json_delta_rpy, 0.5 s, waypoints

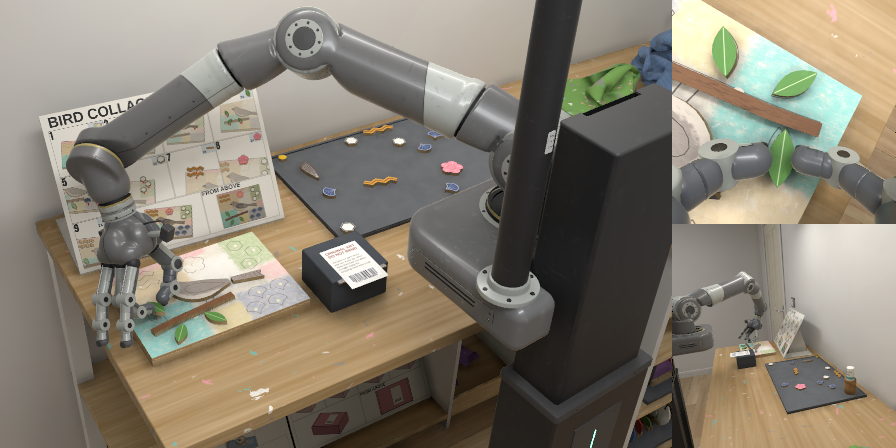R 420 486 49, -42 -8 -90, -37 92 9, 13, tips 0 -21 158, 30 105 171, 0 15 160, -30 105 171. Base. Camera -720 960 1136, 64 -48 -60, -58 -81 3

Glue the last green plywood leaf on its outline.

{"arm": {"position": {"x": 0.3, "y": -0.4, "z": -4.9}, "rotation": {"roll": 0.2, "pitch": -0.6, "yaw": 1.3}, "grip": 0.00, "thumb": {"thumb_x": 0.0, "thumb_y": 2.0, "thumb_z": 0.0}, "index": {"index_x": 0.0, "index_y": 3.6, "index_z": -2.0}, "middle": {"middle_x": 0.0, "middle_y": -3.9, "middle_z": -1.7}, "ring": {"ring_x": 0.0, "ring_y": 3.7, "ring_z": -1.5}}, "base": {"forward": 0.2, "left": 0.0, "turn_left": 0.0}}
